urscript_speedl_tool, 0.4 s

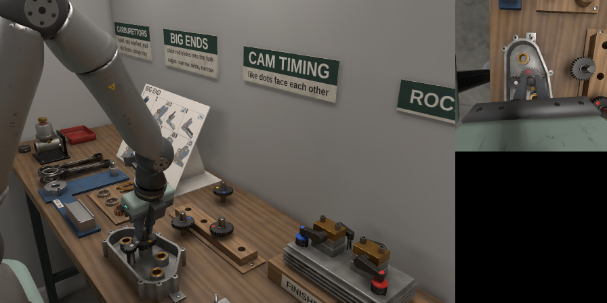R -198 518 793, -22 95 22, 70 0 72, 16. Camera 597, 0 38 93, 100 1 0

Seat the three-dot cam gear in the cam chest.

speedl(in_tool([-0.001, 0.000, 0.003, 0.00, 0.00, 0.00]), a=5)
rq_move(161)
